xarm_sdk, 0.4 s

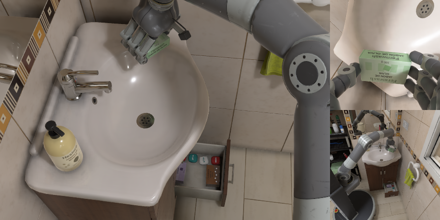R 742 -126 911, 29 4 -96, -12 99 0, 85, tips 0 -56 176, 30 52 178, 0 52 178, -30 51 178. Camera 94 256 1709, 46 -29 -84, -59 -80 -5
arm.set_servo_cartesian([742.4, -126.1, 911.0, 180.0, 17.1, -173.1])
arm.set_gripper_position(474)
arm.move_thumb(0.0, -56.4, 175.7)
arm.move_index(30.3, 52.3, 177.8)
arm.move_middle(0.0, 51.9, 178.0)
arm.move_ring(-30.3, 50.8, 178.0)

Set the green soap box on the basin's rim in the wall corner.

arm.set_servo_cartesian([817.9, -65.4, 908.9, 180.2, 18.0, -181.7])
arm.set_gripper_position(393)
arm.move_thumb(0.0, -40.0, 174.8)
arm.move_index(30.3, 44.5, 177.2)
arm.move_middle(0.0, 43.8, 177.3)
arm.move_ring(-30.3, 43.7, 177.3)
